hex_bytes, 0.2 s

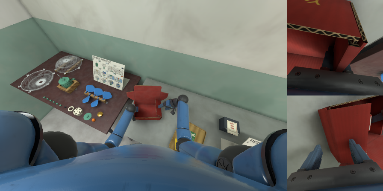R 178 805 381, -50 86 11, -86 -51 4, 71. L -95 887 402, 1 92 40, -100 0 3, 13. Base. Camera 911, 0 84 54, 100 0 0

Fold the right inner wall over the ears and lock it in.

81A8CB8FD8C57BC7EA767800800800800800800FFF800800800
